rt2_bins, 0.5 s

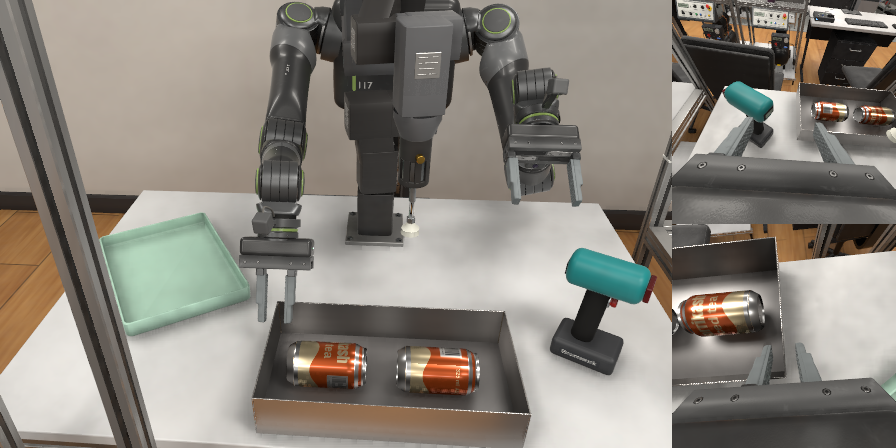R 807 -178 65, 53 0 -85, 0 -100 0, 30. L 689 235 226, 85 0 -53, 0 -100 1, 80. Camera 1482 -18 657, -85 -8 -53, -8 100 -1

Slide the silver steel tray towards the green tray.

0 136 129 111 128 128 128 185 128 128 128 128 128 128 70
